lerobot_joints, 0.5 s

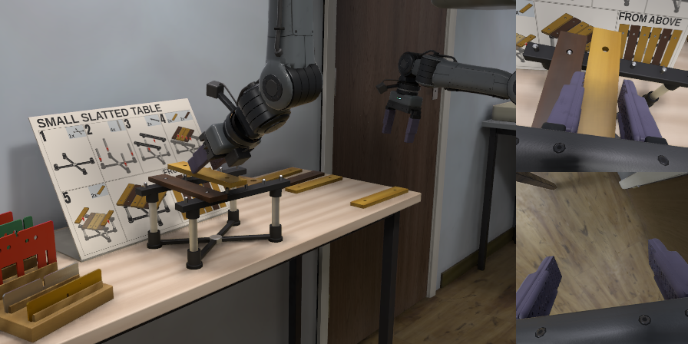R joints -11 -4 -2 112 15 -94 90, 395 -223 111, 14 8 -99, 96 -25 11, 94. L joints 27 97 -118 102 55 -2 -96, 251 588 169, 81 1 -58, 2 -100 0, 38. Torso joints 573. Base. Camera -634 1214 415, 74 -63 -24, -65 -76 0
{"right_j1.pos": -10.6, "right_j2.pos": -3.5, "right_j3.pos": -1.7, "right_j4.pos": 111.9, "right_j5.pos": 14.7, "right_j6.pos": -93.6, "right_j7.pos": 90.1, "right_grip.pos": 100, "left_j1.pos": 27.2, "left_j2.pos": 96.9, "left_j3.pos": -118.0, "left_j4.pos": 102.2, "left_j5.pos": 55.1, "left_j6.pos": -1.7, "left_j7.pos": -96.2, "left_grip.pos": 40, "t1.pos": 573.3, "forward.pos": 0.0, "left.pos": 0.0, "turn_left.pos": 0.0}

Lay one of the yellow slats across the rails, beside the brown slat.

{"right_j1.pos": -10.6, "right_j2.pos": -3.5, "right_j3.pos": -1.7, "right_j4.pos": 111.9, "right_j5.pos": 14.7, "right_j6.pos": -93.6, "right_j7.pos": 90.1, "right_grip.pos": 100, "left_j1.pos": 26.4, "left_j2.pos": 93.5, "left_j3.pos": -118.9, "left_j4.pos": 98.8, "left_j5.pos": 57.0, "left_j6.pos": -2.6, "left_j7.pos": -95.9, "left_grip.pos": 56, "t1.pos": 573.3, "forward.pos": 0.0, "left.pos": 0.0, "turn_left.pos": 0.0}
